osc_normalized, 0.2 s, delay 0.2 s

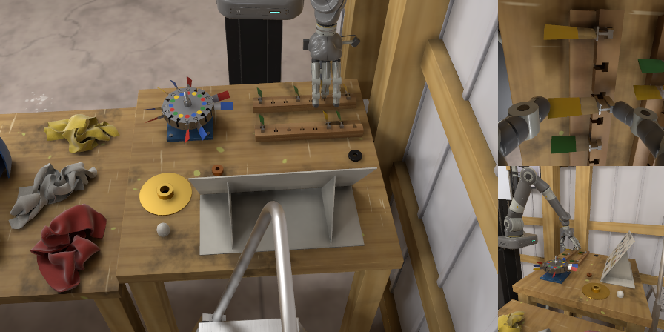R 437 254 64, 17 2 -98, 98 10 17, 68, tips 0 -46 176, 30 95 175, 0 45 178, -30 95 176. Base. Camera 1717 162 1217, -63 -7 -77, -8 100 -3

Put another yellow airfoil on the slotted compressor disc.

[0.131, -0.217, 0.172, -0.002, 0.008, -0.402, 0.30, 0.000, 0.000, 0.000, 0.000, 0.000, 0.000, 0.000, 0.000, 0.000, 0.000, 0.000, 0.000, 0.000, 0.000, 0.000]
